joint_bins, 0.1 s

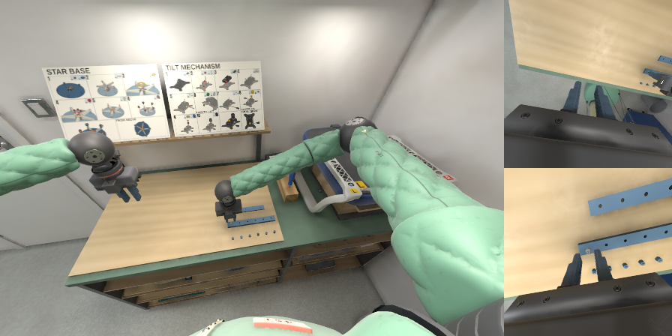R joints 82 21 -116 113 70 -67 94, 565 53 810, 0 0 -100, 6 -100 0, 24. L joints 82 78 -88 134 85 -87 60, 535 371 1059, 0 0 -100, 6 -100 0, 26. Torso joints 768. Base. Head -6 43. Camera 145 -3 1532, 72 -8 -69, -10 -100 0

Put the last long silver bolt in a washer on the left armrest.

126 128 127 127 126 129 128 57 128 128 128 128 128 128 128 60 128 128 128 128 128 128
